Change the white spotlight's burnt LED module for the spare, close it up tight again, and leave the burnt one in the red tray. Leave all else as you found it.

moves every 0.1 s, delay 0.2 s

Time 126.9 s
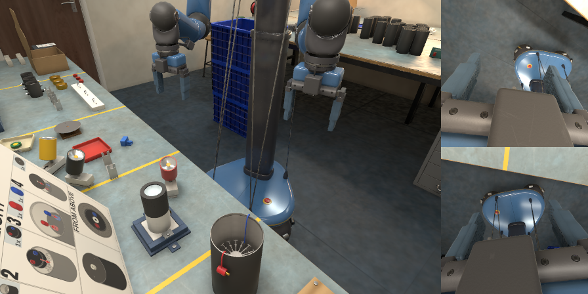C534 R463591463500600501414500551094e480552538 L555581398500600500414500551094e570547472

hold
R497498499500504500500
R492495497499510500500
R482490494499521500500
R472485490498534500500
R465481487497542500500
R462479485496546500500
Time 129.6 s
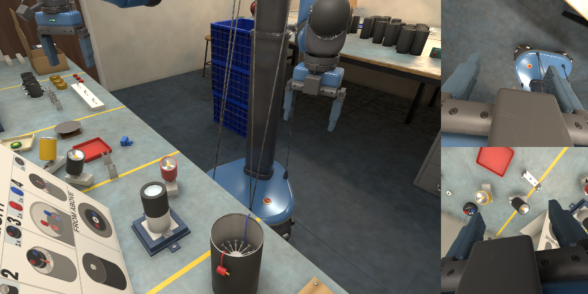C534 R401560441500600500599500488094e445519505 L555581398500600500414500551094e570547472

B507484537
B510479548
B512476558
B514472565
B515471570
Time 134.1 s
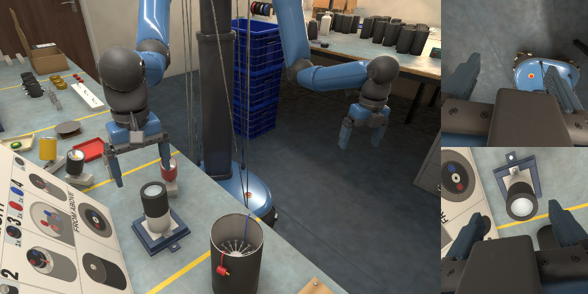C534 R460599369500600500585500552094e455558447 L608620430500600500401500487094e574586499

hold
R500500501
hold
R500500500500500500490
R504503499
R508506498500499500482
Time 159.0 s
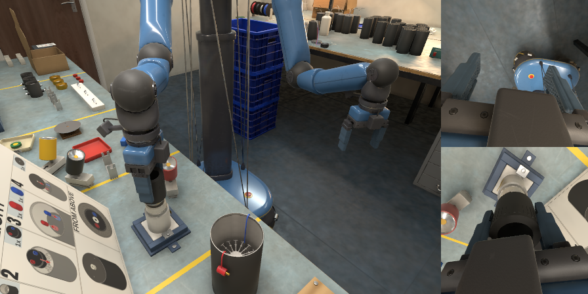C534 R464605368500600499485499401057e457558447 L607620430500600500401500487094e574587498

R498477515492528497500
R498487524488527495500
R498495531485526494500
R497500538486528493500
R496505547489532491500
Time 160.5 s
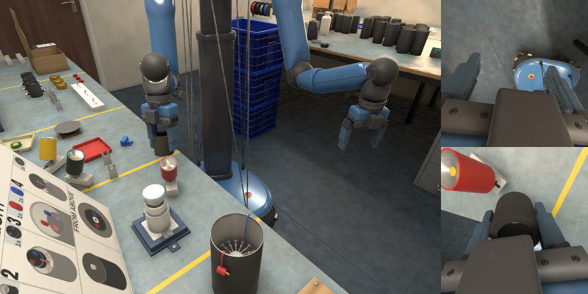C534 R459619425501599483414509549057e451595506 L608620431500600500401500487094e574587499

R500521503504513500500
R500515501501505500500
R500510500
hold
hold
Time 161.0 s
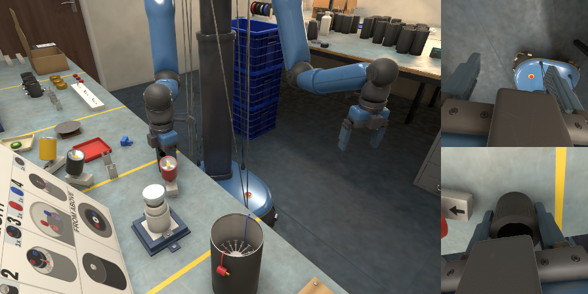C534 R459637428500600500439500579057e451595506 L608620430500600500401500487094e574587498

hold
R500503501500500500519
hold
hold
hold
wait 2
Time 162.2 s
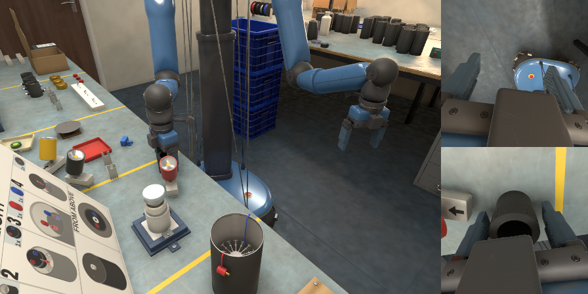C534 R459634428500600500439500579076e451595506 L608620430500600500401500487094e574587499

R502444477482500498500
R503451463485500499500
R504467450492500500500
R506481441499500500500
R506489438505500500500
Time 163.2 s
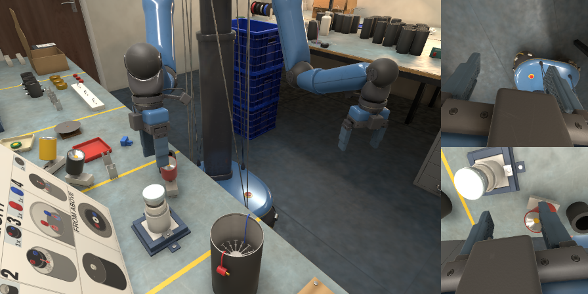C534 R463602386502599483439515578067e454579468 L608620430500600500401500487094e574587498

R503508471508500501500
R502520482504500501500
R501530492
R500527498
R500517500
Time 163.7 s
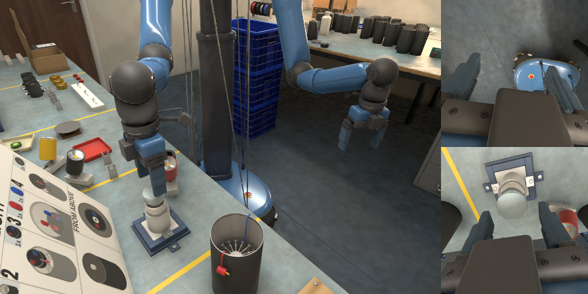C534 R464605369500600500439500579067e456558447 L608620430500600500401500487094e574587499

hold
hold
R500500500
hold
R500500500500500500479
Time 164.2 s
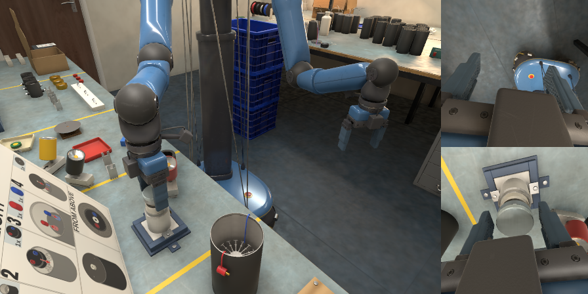C534 R464613368500600500439500579067e456559448 L608620430500600500401500487094e574587499

hold
hold
hold
hold
hold
R500498501500500500496
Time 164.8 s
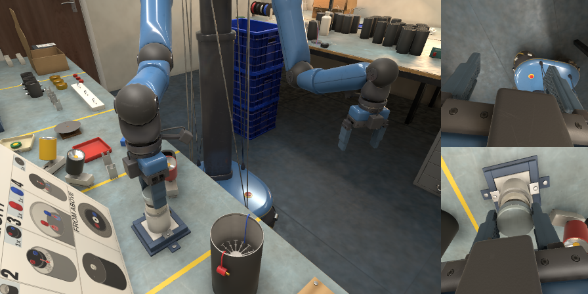C534 R464613368500600500439500579048e456558447 L608620430500600500401500487094e574587498

R500492501
R499486502
R496481508
R491484517
R484497530
R479511541500500500500
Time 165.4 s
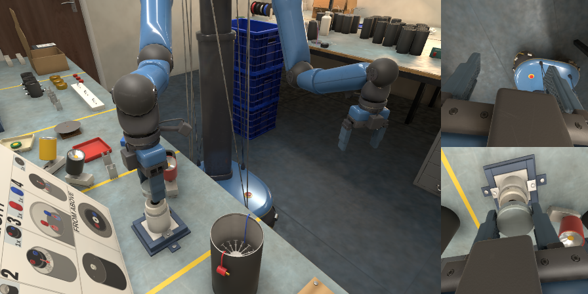C534 R464608369500600500439500579048e456560449 L608620430500600500401500487094e574587498

R476518546497500500500
R475520547494500500500
R474521548495500500500
R474521549497500500500
R474520549499500501500
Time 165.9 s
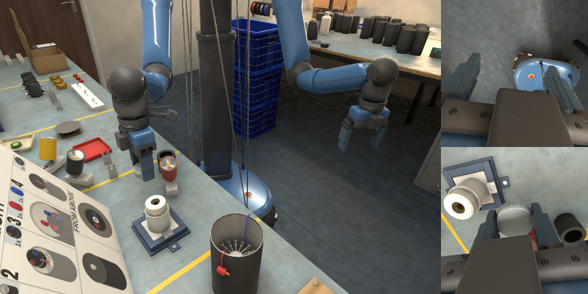C534 R452613391500600494439505579048e450581470 L607620430500600500401500487094e574587498

R475521548
R476523546503500501500
R480525540505500500500
R488528525506500500500
R495528512506500500500
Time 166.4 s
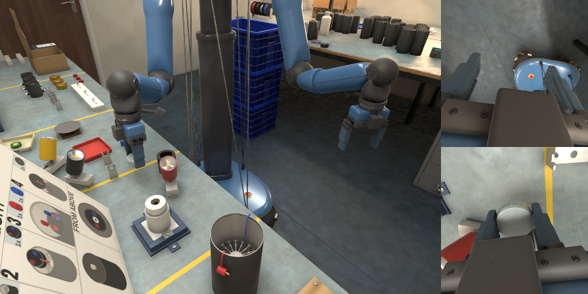C534 R438625418500600492439506579048e447593497 L608620430500600500401500487094e574587498

R498521504
R499512500
R500505500
R500501501500500500500
hold
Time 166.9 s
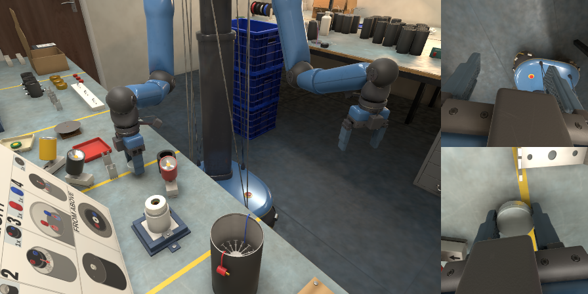C534 R435637425500600500439500579048e446595503 L608620430500600500401500487094e574587498

hold
R500501500500500500519
hold
hold
hold
hold
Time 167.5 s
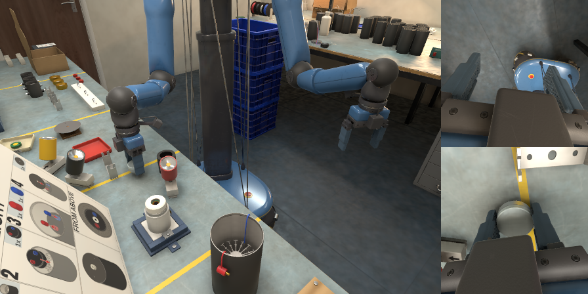C534 R435637425500600500439500579052e446595503 L608620430500600500401500487094e574587499

hold
R501497500
R500490500
R500480498499500500500
R502469493494500501497
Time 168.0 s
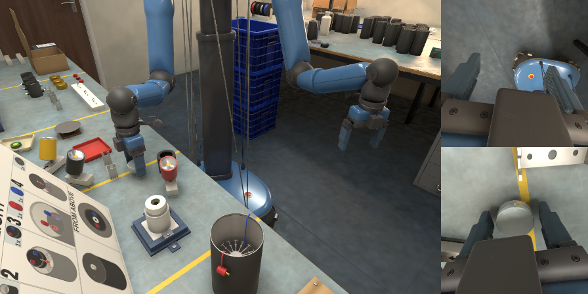C534 R435637425500600500439500579067e446595503 L608620430500600500401500487094e574587498

R507464484490500501500
R515471471493500500500
R522479459
R525484451501500499500
R526486449503500499500
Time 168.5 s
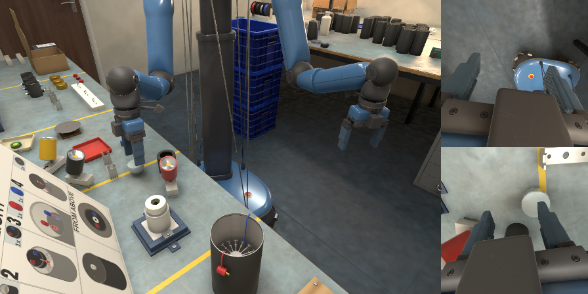C534 R440621415499599489439508579064e447593498 L608620431500600500401500487094e574587498

R526486450505500499500
R526485452506500499500
R527484452505500500500
R526486452503500500500
R523491456
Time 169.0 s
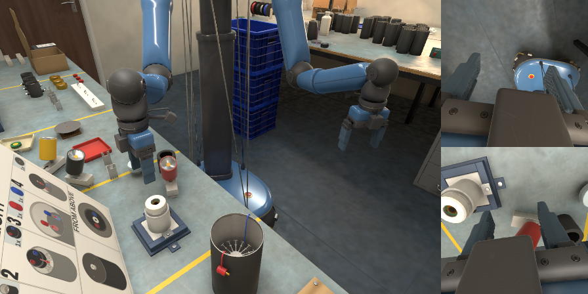C534 R454613387500600498439502579064e451579468 L607620430500600500401500487094e574587498

R518499464
R511514477
R505523489
R501521497
R500514500
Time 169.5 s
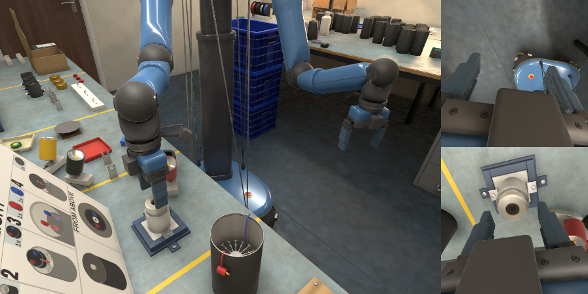C534 R464614368500600500439500579064e456559448 L608620430500600500401500487094e574587499

R499507501
hold
R500500500
hold
R500500500500500500473
hold
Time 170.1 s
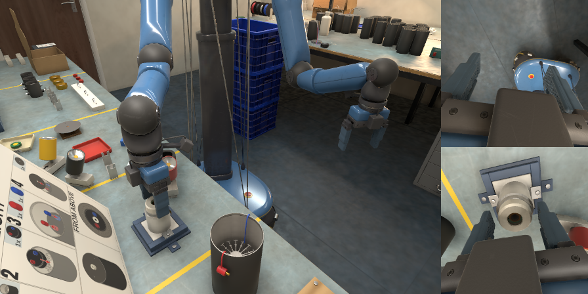C534 R464619368500600500439500579064e456559448 L608620430500600500401500487094e574587499

hold
hold
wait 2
R500498500
R500494500
R500489500
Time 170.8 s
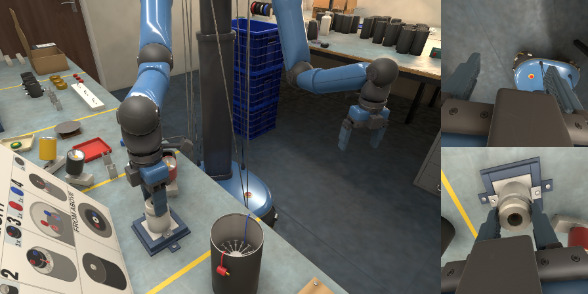C534 R464619368500600500439500579046e456559448 L608620430500600500401500487094e574587498

R500484500
R499485503501499500500
R495483505501497500500
R488485508500495500500
R477499515500493500500
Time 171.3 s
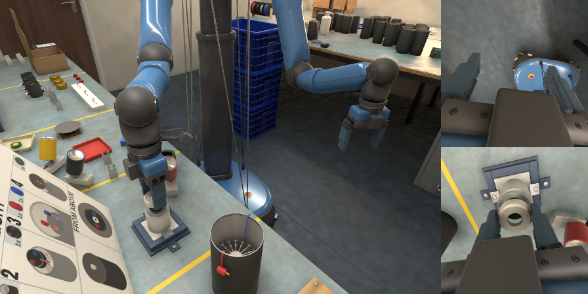C534 R464612368500600500438500578046e456559448 L608620431500600500401500487094e574587499

R469512524500492500500
R468521534500492500500
R471525541500492500500
R479527546501491501500
R488527548501491501500
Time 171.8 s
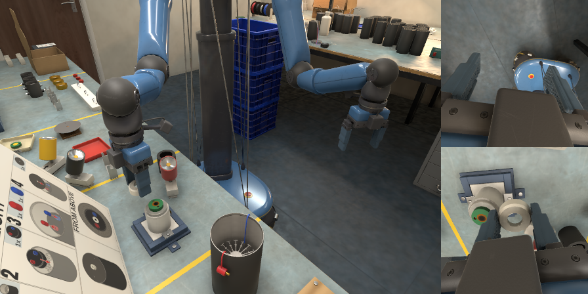C534 R452615379501600500429501570046e450571458 L607620430500600500401500487094e574587498

R495527546500491500500
R500528540500492500500
R501530525501494500500
R501528511501496500500
R501521503500498500500
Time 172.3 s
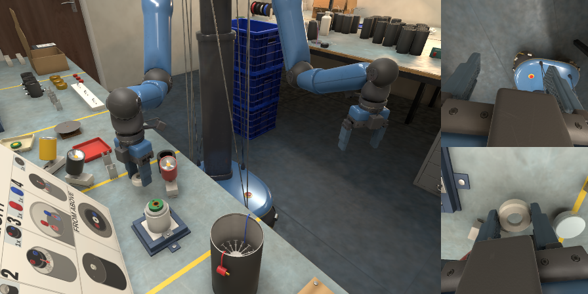C534 R445631404500600499418501557046e448588483 L608620430500600500401500487094e574587498

R500512500
R500504499
R500501500
hold
hold
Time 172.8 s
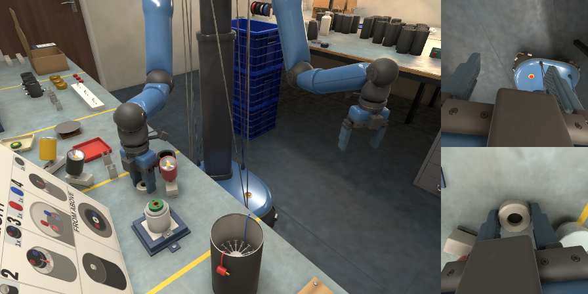C534 R446640406500600500416500554046e448589486 L608620430500600500401500487094e574587498

R500500500500500500519
hold
hold
hold
hold
hold
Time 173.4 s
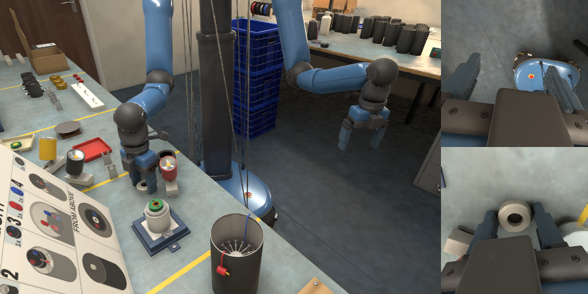C534 R446640407500600500416500554061e448590486 L608620430500600500401500487094e574587499

R500497500500500500487
R500489500
R500479497
R499469488
R499464475
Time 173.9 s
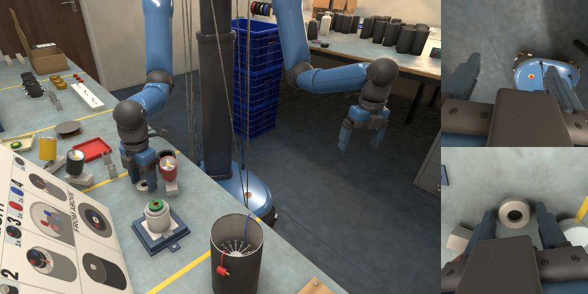C534 R446637406500600500416500554053e448589486 L608620430500600500401500487094e574587499

R501468459
R506474448
R516475447
R526475452
R534476460
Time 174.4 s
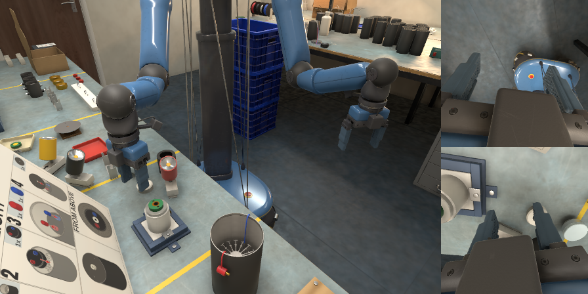C534 R447620386500600500416500554052e448579468 L607620430500600500401500487094e574587499

R536483469
R527500480
R516515489
R507518495
R502514498
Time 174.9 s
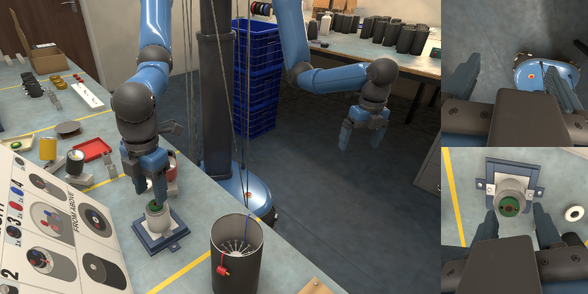C534 R463614369500600500416500554052e456560448 L608620430500600500401500487094e574587499

hold
R500501501
R500500501
hold
R499500500500500500477
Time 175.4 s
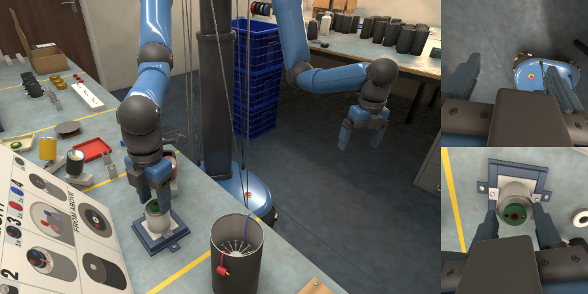C534 R464619368500600500416500554052e456558447 L608620430500600500401500487094e574587499

hold
hold
hold
hold
hold
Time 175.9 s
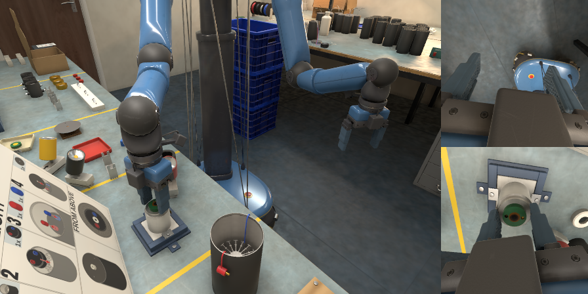C534 R464619368500600500416500554036e456559448 L608620430500600500401500487094e574587498

R500498501
R500493501500500500495
R500488501
R497481504
R491479511
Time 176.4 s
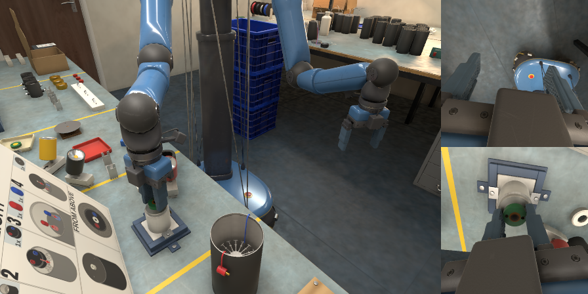C534 R464616368500600500416500554032e456559448 L608620430500600500401500487094e574587498

R481486522
R471496533
R464503540498500500500
R462507544496500501500
R461508545494500501500
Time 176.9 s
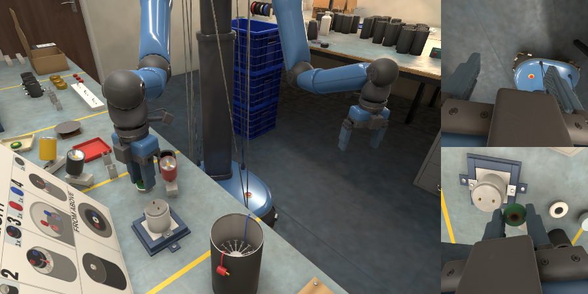C534 R455610379500600499416501554032e452569456 L608620430500600500401500487094e574587498

R461507544493500501500
R460507544493500502500
R460508544495500503500
R460508545497500503500
R460508545
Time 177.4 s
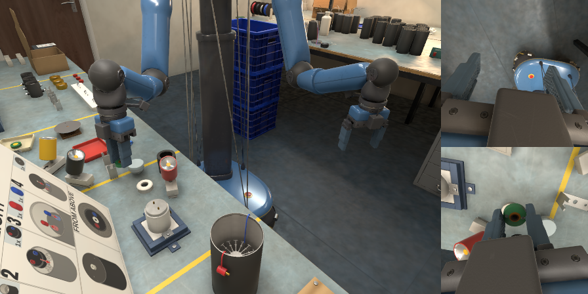C534 R433614404498599486415506553032e444587482 L608620430500600500401500487094e574587498

R461508545500501502500
R460508546501501503500
R460507546502500503500
R460507546503500503500
R460508546503501503500
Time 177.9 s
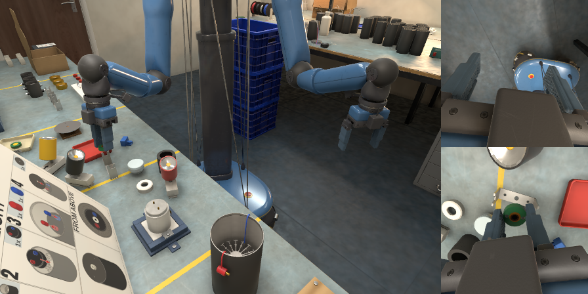C534 R411618429494599484415504553032e442594503 L608620430500600500401500487094e574587498

R462508545503501502500
R465507542503500502500
R470507535503500501500
R481509522504500499500
R491510511504500498500
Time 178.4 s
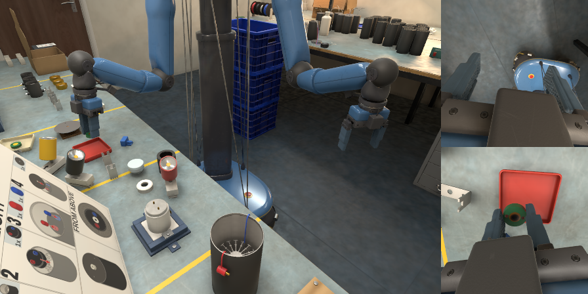C534 R391622453491599488415499553032e444596515 L608620430500600500401500487094e574587499

R496506504
hold
hold
R501506499502500499500
R501515498504500497500
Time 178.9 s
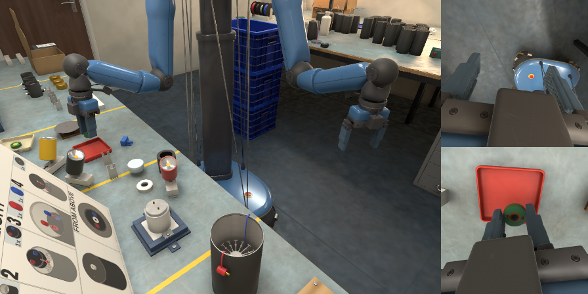C534 R387625457493599492415498553032e443596515 L608620430500600500401500487094e574587499

R501524498505500496500
R501529499505500495500
R501524500
R501514500
R501506501
